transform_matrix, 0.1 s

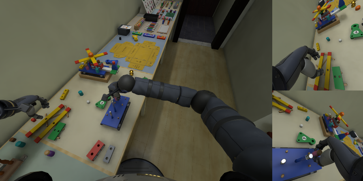R 500 118 87, 0 -1 -100, 75 67 -1, 18, tips 15 31 124, 23 63 125, 6 64 125, -10 43 56, -22 42 51. L 377 449 143, 0 0 -100, -99 -12 0, 41, tips 14 -19 125, 24 -75 126, 6 -75 125, -10 -40 66, -21 -39 60. Base. Head 0 52. Camera 125 1 621, 62 0 -78, 0 -100 0
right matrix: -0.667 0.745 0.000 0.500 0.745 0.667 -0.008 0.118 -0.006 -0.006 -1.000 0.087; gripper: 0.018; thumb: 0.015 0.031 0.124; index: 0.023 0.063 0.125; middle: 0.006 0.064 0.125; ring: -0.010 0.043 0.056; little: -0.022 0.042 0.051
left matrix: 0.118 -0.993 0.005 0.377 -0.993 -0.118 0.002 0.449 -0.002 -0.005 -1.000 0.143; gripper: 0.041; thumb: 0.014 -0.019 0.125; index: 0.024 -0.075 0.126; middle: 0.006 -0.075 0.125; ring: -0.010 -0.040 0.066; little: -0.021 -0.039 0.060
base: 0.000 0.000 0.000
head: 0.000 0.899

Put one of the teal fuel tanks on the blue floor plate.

right matrix: -0.677 0.736 -0.004 0.491 0.736 0.677 -0.007 0.128 -0.002 -0.008 -1.000 0.078; gripper: 0.004; thumb: 0.015 0.035 0.123; index: 0.024 0.061 0.125; middle: 0.006 0.062 0.124; ring: -0.010 0.042 0.058; little: -0.021 0.041 0.053
left matrix: 0.322 -0.947 0.004 0.343 -0.947 -0.322 0.003 0.486 -0.001 -0.005 -1.000 0.126; gripper: 0.042; thumb: 0.015 -0.019 0.125
head: -0.002 0.896
